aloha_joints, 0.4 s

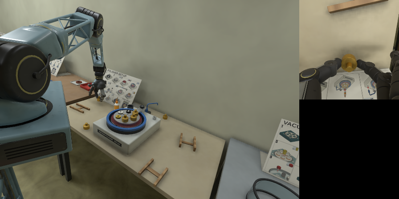R joints -56 70 11 67 -15 42 -37, 452 742 58, 0 3 -100, -31 95 3, 33, tips 0 -29 175, 30 106 171, 0 27 177, -30 106 171. Torso joints 646. Base. Camera 162 -456 630, 52 75 -41, 85 -51 13
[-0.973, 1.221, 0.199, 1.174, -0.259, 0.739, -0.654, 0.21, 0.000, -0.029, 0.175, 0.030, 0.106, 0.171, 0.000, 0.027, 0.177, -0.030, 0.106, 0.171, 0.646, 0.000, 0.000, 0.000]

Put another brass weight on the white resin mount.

[-0.885, 1.058, 0.197, 1.474, -0.275, 0.609, -0.678, 0.12, 0.000, -0.010, 0.169, 0.030, 0.102, 0.173, 0.000, -0.002, 0.166, -0.030, 0.099, 0.175, 0.646, 0.000, 0.000, 0.000]
